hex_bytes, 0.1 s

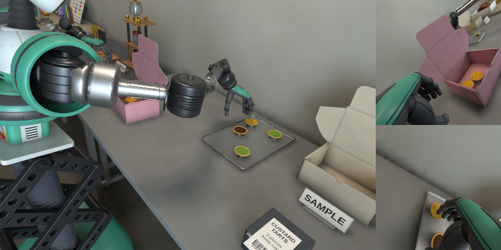R 233 517 931, 2 99 -10, 94 1 35, 71, tips 15 4 125, 21 90 125, 4 90 125, -13 90 121, -27 92 108. L -391 424 1192, 29 95 -11, -96 29 -1, 40, tips 14 -19 124, 21 -74 125, 4 -74 125, -13 -75 121, -28 -76 109. Base. Camera 594, 3 54 84, 100 -5 0

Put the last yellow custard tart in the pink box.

7D78BC82880B7F483542180080080080080080080080080080080080080080080080080080080080080095C800800800800800800800800800800800800800800800800800800
